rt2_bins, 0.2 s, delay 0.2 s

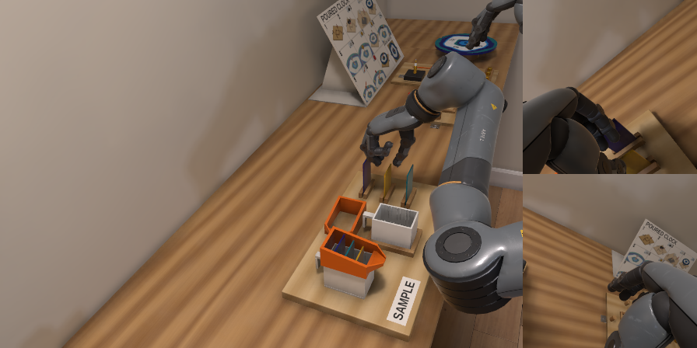R 531 -86 1090, 0 0 -100, 100 0 0, 96, tips 17 -13 122, 29 106 124, 6 107 125, -18 107 121. L 605 150 910, 1 0 -100, -92 -40 -1, 20, tips 17 -29 123, 25 -65 124, 6 -65 124, -13 -40 67. Camera 102 802 1436, 69 -46 -56, -61 -79 -11

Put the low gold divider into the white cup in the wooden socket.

0 128 128 128 128 128 128 0 128 128 128 128 128 128 128 128 128 128 128 128 128 128 121 128 128 128 239 128 126 128 128 130 128 128 131 128 128 128 128
